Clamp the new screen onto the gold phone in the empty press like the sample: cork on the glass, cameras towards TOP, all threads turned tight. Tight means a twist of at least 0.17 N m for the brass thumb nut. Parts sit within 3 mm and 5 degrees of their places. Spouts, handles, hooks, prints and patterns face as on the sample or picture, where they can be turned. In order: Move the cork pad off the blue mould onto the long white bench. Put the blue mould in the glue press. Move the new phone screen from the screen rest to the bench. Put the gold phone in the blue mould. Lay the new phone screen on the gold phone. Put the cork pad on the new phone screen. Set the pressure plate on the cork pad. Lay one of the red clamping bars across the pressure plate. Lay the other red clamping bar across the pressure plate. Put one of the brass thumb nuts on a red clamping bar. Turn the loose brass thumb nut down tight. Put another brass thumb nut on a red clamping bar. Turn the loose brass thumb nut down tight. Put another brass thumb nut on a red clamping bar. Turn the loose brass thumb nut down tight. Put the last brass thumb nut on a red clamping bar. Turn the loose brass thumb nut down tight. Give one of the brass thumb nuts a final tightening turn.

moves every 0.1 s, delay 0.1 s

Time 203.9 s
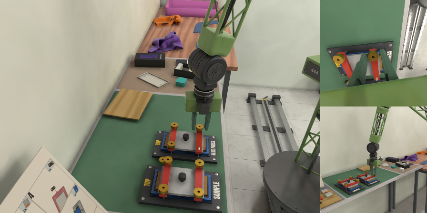C534 R532652436500600500599500516033e572481453

R500500500500460500500
R500500500500460500500
R500500500500460500500
R500500500500460500500
R500500500500460500500
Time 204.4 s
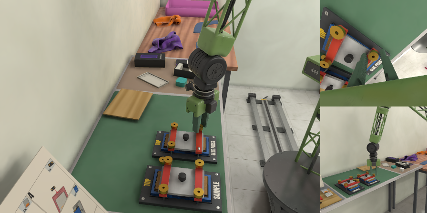C534 R532652436500600500560500580033e572481453

R500500500500460500500
R500500500500460500500
R500500500500460500500
R500500500500467500500
R500500500500483500500
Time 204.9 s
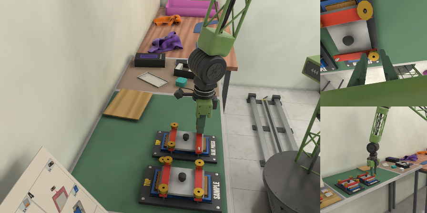C534 R532652436500600500493500600033e572481453

hold
hold
R500500500500500500488
hold
hold
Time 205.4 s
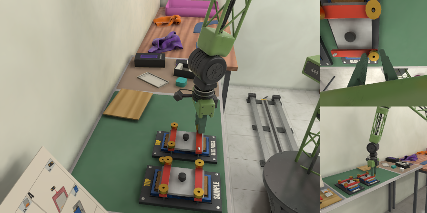C534 R532652436500600500488500599028e572481453

hold
hold
R500500500500501500496
hold
R500500500500500500500
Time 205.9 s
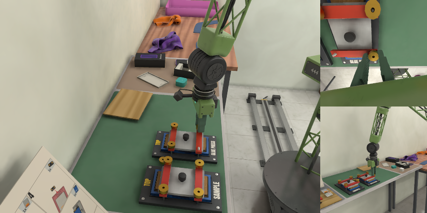C534 R532652436500600500489500599024e572481453

hold
R500500500500508500500
R500500500500524500500
R500500500500535500500
R500500500500539500500
R500500500500540500500
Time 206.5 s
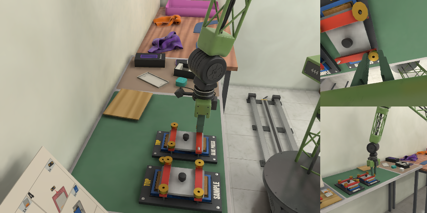C534 R532652436500600500527500596024e572481453

R500500500500540500500
R500500500500540500500
R500500500500540500500
R500500500500540500500
R500500501500541500500
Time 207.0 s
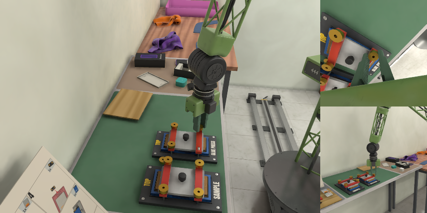C534 R532652436500600500582500557024e572481453

R500500501500541500500
R500500501500540500500
R500500501500540500500
R501500501500540500500
R501500501500540500500
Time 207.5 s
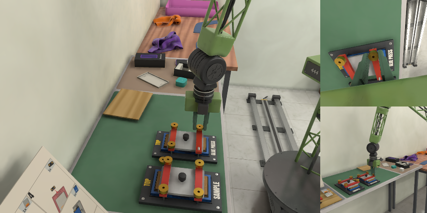C534 R531652436500600500597500477024e572481453

R501500501500540500500
R501500501500540500500
R501500501500540500500
R501500501500540500500
R501500501500540500500
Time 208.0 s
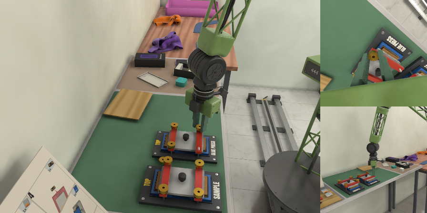C534 R531652436500600500561500421024e572481453

R501500500500540500500
R501500500500540500500
R501500500500540500500
R501500500500540500500
R501500500500540500500
